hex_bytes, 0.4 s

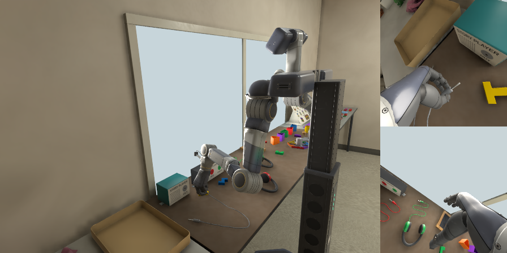R 485 260 1444, 0 100 0, -73 0 69, 96, tips 15 -12 123, 21 106 124, 4 106 125, -13 107 122, -28 104 102. L 35 632 1001, 28 94 21, 76 -35 55, 10, tips 15 -32 125, 24 -57 125, 6 -57 126, -10 -43 56, -22 -41 51. Base. Camera 1489, -2 25 97, 100 7 0

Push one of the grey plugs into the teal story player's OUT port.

8008008008008008000008008008008008008008008008008008008008008008008ED7A685F803827794FFF800800800800800800800800800800800800800800800800800800
